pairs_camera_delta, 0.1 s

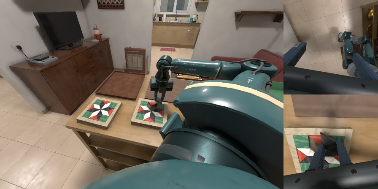R 99 22 590, -1 76 65, 100 0 2, 28. L -436 227 -128, 0 76 64, 64 -49 59, 110. Base. Head -50 40. Camera 471, 0 -77 -64

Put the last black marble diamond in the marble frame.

R: position x=-33 y=+11 z=-1 rotation rx=-0.5 ry=+7.0 rz=+6.0 grip=-8 | L: position x=+0 y=+0 z=+0 | base forward=+0 left=+0 turn_left=+0.0
